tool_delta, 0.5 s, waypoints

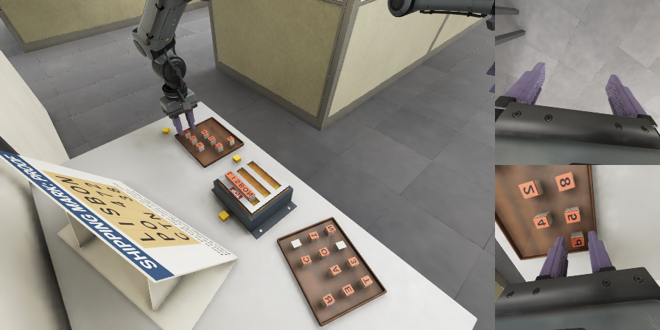R -214 511 628, 0 100 0, -76 0 -64, 34. L 665 344 607, 0 100 0, 50 0 87, 94. Camera 561, -1 74 67, 100 2 0

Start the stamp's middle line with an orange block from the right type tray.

R501499520500500499500 L500500500
